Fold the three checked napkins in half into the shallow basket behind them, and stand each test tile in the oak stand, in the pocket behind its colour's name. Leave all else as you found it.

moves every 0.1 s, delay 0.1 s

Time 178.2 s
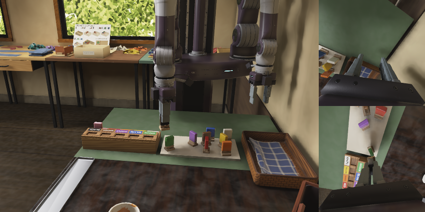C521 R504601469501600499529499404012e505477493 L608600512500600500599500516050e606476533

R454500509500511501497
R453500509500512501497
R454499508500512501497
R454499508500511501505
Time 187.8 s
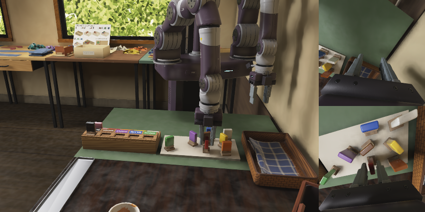C521 R545623466500600500598500481028e538498483 L608600512500600500599500516050e606476533

R500499501500500500496
R500499501500500500496
R500500501499500500496
R500500501499500500496
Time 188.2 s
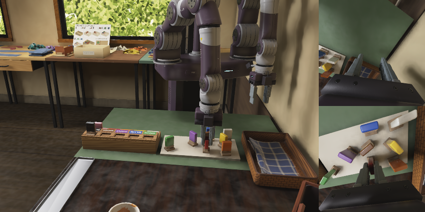C521 R545623466500600500598500481018e538498483 L608600512500600500599500516050e606476533

R500499501500500500496
R499499500500500500496
R499499500500500500497
hold
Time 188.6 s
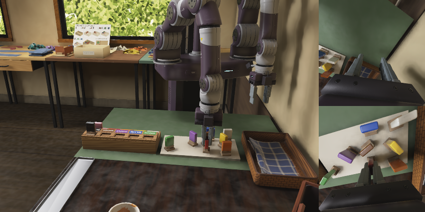C521 R545623466500600500598500481013e538498483 L608600512500600500599500516050e606476533

R500499501500500500497
R500499501500500500497
R500499501500500500497
R500499501500500500497
R500499501500500500497
R500499500500500500497
R499499500500500500497
R499498501500500500497
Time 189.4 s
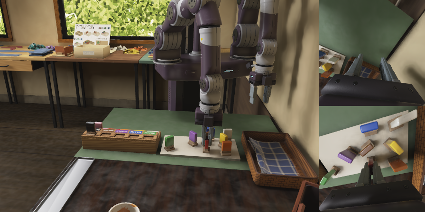C521 R545623466500600500598500481012e538498483 L608600512500600500599500516050e606476533

R500496501500500500497
R500491501500500500497
R500486501500500500497
R500481501499500500497
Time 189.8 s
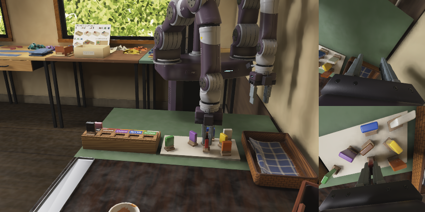C521 R545621466500600500598500481012e537497484 L608600512500600500599500516050e606476533

R499477501500500500497
R498473501500502500497
R497470501500504500497
R493471503500507500505
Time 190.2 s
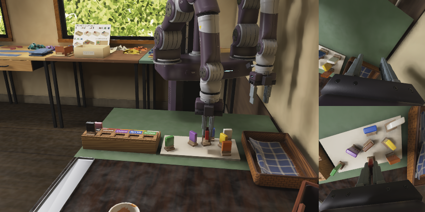C521 R545612466500600500598500480012e535489489 L608600512500600500599500516050e606476533

R485474506501510500500
R476481508501512500500
R470489510500513500500
R466496511500515500500
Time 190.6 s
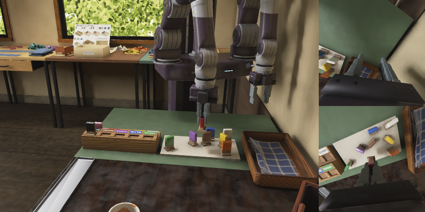C521 R539601468500600500594500467012e529480494 L608600512500600500599500516050e606476533

R465499511500516500500
R465500511500517501500
R464500512500517501500
R465499512500518501500
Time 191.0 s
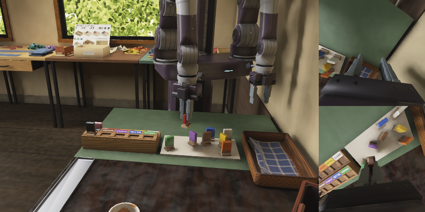C521 R524600472501600500584499445012e520477495 L608600512500600500599500516050e606476533

R465499512500518501500
R465500512500518501500
R465500512500519500500
R465500512500519500500
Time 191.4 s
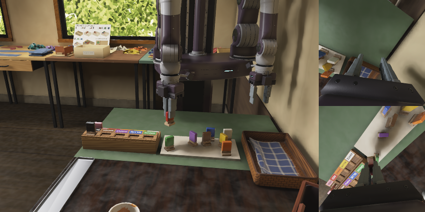C521 R509600477500600500566499425012e509476497 L608600512500600500599500516050e606476533

R464500512500519501500
R464500512500519501500
R465499512500519501500
R465499512501518501500
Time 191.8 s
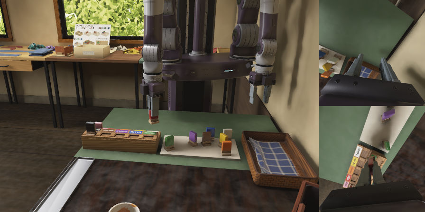C521 R494600482501600499543499410012e498475499 L608600512500600500599500516050e606476533

R465500512501517501500
R465500511500517501500
R464500511500517501500
R464500512500516500500
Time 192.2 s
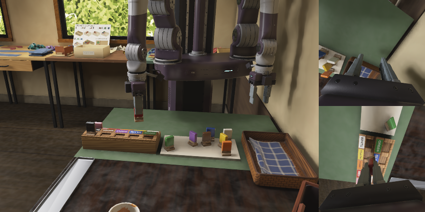C521 R479600487501600500518500402012e487475503 L608600512500600500599500516050e606476533

R465501512500515501500
R466503512500513501500
R468505511500511501500
R471509510500509501500
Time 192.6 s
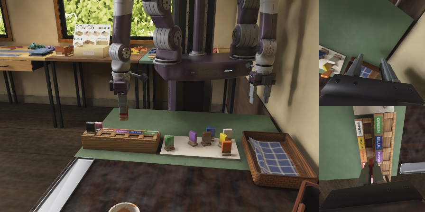C521 R464601491501600500496500400012e477477507 L608600512500600500599500516050e606476533

R476514508500506501500
R483518506500503501500
R489520504
R495519502
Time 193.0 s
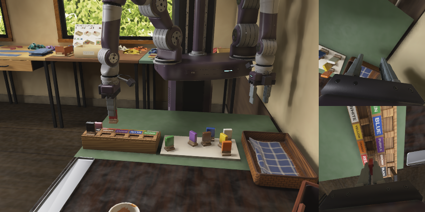C521 R454607495501600500486500401012e468483508 L608600512500600500599500516050e606476533

R498516501
R500511501
R500506501
R500503500
